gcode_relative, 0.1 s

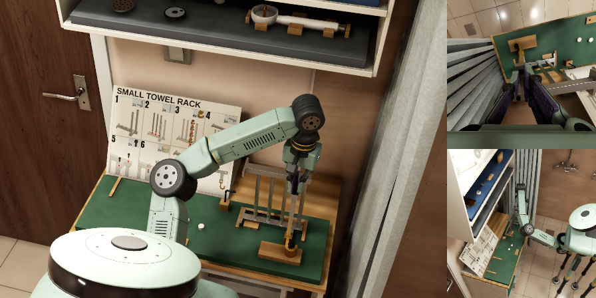R 672 -242 281, 0 0 -100, 24 97 0, 8. Base. Camera -354 -265 1375, 71 15 -69, 22 -97 1

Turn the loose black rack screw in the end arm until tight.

G91 G1 X-0.3 Y-0.1 Z0.1 A0.0 B0.0 C-0.1 S21.7
